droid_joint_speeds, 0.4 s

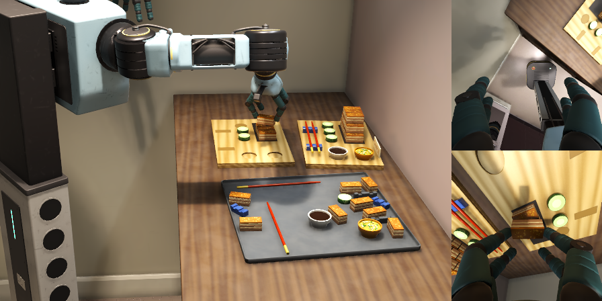R joints 95 45 -108 98 83 -58 -64, 550 -161 94, 29 16 -95, -49 87 0, 45, tips 19 -29 131, 19 32 131, -19 27 131, -19 -25 131. L joints 148 59 -117 122 -54 97 -32, 349 219 335, 0 0 -100, 0 -100 0, 112, tips 19 66 131, 19 -66 131, -19 -66 131, -19 66 131. Torso joints 733. Base. Camera -676 -1403 789, 59 69 -43, 76 -65 2

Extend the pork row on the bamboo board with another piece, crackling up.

[-0.22, -0.49, 0.21, -0.73, 0.40, -0.04, -1.13, 0.74, 0.000, 0.005, 0.000, 0.000, -0.004, 0.000, 0.000, -0.004, 0.001, 0.000, 0.004, 0.001, 0.00, 0.00, 0.00, 0.01, 0.00, 0.00, 0.01, 0.00, 0.000, 0.000, 0.000, 0.000, 0.000, 0.000, 0.000, 0.000, 0.000, 0.000, 0.000, 0.000, 0.000, 0.000, 0.000, 0.000]
